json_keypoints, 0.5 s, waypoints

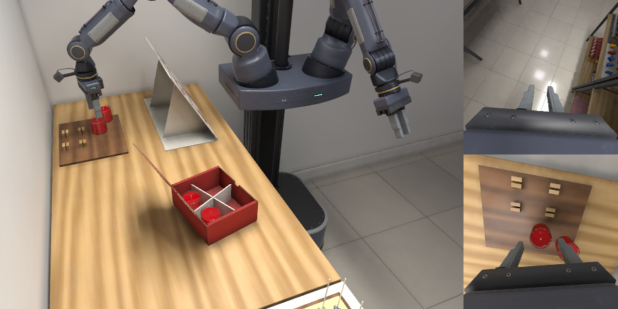R -8 -726 97, 0 0 -100, -96 -29 0, 71. L 520 145 150, 54 21 -82, 35 -94 0, 26. Base. Camera 1248 -635 726, -77 26 -58, 32 95 0
{"right": {"points": [-8.2, -726.3, 217.2, 35.2, -713.1, 97.1, -51.9, -739.1, 97.2]}, "left": {"points": [455.3, 120.5, 248.1, 527.7, 123.8, 149.7, 511.5, 166.6, 149.9]}, "base": [0.0, 0.0, 0.000]}

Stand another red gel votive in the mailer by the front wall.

{"right": {"points": [-8.8, -725.1, 183.7, 33.1, -712.5, 63.7, -51.1, -737.6, 63.8]}, "left": {"points": [455.3, 120.4, 248.1, 527.8, 123.6, 149.8, 511.6, 166.4, 149.9]}, "base": [-0.1, -0.1, 0.000]}
